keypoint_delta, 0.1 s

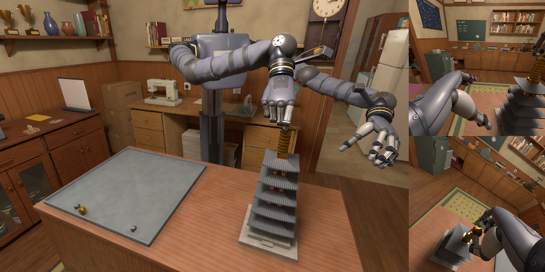R 208 210 480, 13 99 -5, -38 0 -93, 11, tips 17 29 106, 18 64 107, 7 45 62, -10 42 56, -22 42 51. L 420 286 490, -67 71 -21, -1 28 96, 96, tips 15 12 123, 21 -106 124, 4 -106 125, -13 -107 122, -28 -104 102. Base. Camera 580, -1 42 91, 100 1 0

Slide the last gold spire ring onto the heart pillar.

R500500500498499496502499504t500501499i500497499m500499501r500500500l501500501 L500500500 B500500500
